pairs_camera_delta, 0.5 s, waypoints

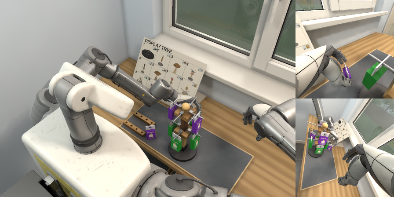R 384 113 1032, 5 69 72, -18 -70 69, 60, tips 12 12 134, 26 89 136, 7 89 136, -11 43 71. L 222 93 1408, 31 89 33, -84 42 -34, 60, tips 12 -13 134, 25 -89 135, 7 -89 135, -11 -44 71. Base. Camera 1192, -5 -69 -72

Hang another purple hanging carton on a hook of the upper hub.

R: position x=+0 y=+0 z=+0 grip=+1 thumb thumb_x=+0 thumb_y=+0 thumb_z=+0 index index_x=+0 index_y=+0 index_z=+0 middle middle_x=+0 middle_y=+0 middle_z=+0 ring ring_x=+0 ring_y=+0 ring_z=+0 | L: position x=-1 y=+22 z=+23 rotation rx=+0.1 ry=-0.2 rz=-0.4 grip=+1 thumb thumb_x=+0 thumb_y=+0 thumb_z=+0 index index_x=+1 index_y=+1 index_z=+1 middle middle_x=+0 middle_y=+1 middle_z=+1 ring ring_x=+0 ring_y=+0 ring_z=+0 | base forward=+0 left=+0 turn_left=+0.0
